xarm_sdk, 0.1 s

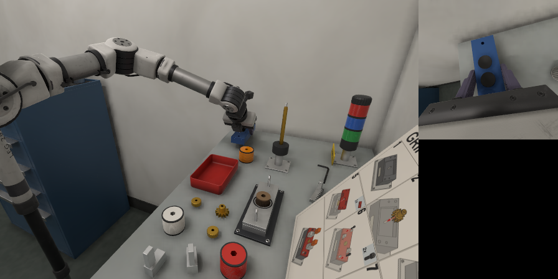R 859 322 50, 38 55 -74, 82 -57 -1, 52. Base. Camera 594 -459 409, 14 89 -44, 99 -17 -2
arm.set_servo_cartesian([859.1, 322.5, 50.1, -179.2, -42.1, 54.4])
arm.set_gripper_position(400)
base.move(0.0, 0.0, 0.0)

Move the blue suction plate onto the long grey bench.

arm.set_servo_cartesian([859.1, 320.8, 31.6, -179.3, -42.2, 54.4])
arm.set_gripper_position(323)
